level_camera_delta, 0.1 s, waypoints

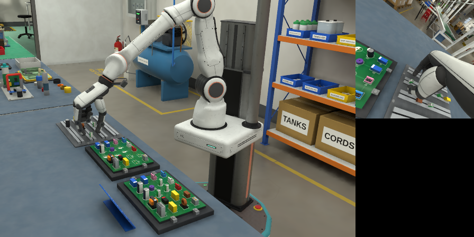R -339 558 1356, 1 100 0, -89 1 -46, 20, tips 22 37 176, 22 96 178, 9 62 105, -14 57 94, -30 55 85. Base. Camera 605, 1 35 94, 100 -3 0

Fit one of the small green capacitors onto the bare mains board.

R500505500500500500493t499503501i500492500m500500499r500500500l500500500 B500500500
